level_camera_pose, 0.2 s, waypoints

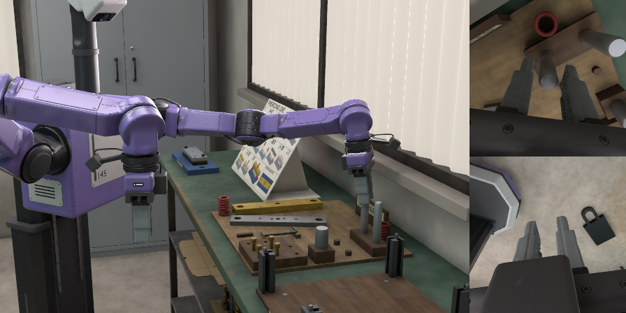R -171 416 1055, 0 100 0, 4 0 -100, 22. L 335 491 1489, 16 98 -7, -40 0 -92, 33. Base. Camera 1404, 0 25 97, 100 0 0
R457604514500600500504500400022 L584623622516598493460500408033 B500500500

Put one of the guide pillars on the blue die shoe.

L584624622
